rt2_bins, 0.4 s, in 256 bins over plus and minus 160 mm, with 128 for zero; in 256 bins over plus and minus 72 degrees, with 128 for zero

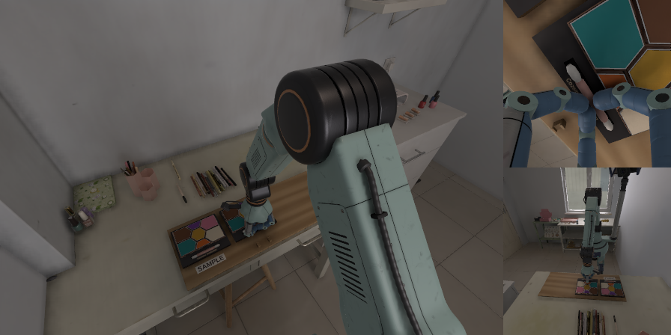R 426 -37 773, 1 0 -100, 54 -84 0, 5, tips 0 -7 133, 14 8 133, -7 4 134. Base. Camera 51 172 1447, 65 -33 -68, -46 -89 0

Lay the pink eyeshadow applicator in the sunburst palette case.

0 127 128 127 128 128 128 241 128 120 128 131 130 129 122 132 129 128 128 128
